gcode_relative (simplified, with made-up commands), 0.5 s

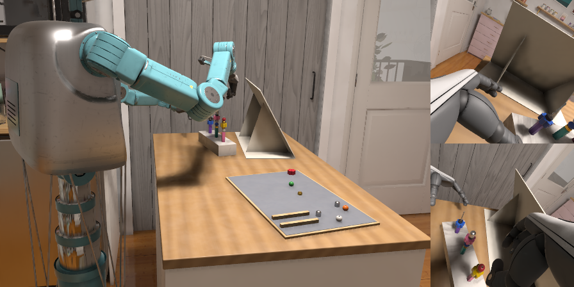R 580 -51 213, -7 16 -98, 92 38 0, 14, tips 17 26 106, 17 67 108, 6 43 74. L 635 193 94, -8 -93 -37, -99 4 12, 96, tips 15 12 123, 21 -106 124, 4 -106 125. Base. Camera -360 -1256 463, 57 77 -27, 81 -59 2

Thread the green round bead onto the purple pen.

T1 G91 G1 X-5.4 Y-46.8 Z96.9 A0.2 B-0.3 C-7.0 S13.7
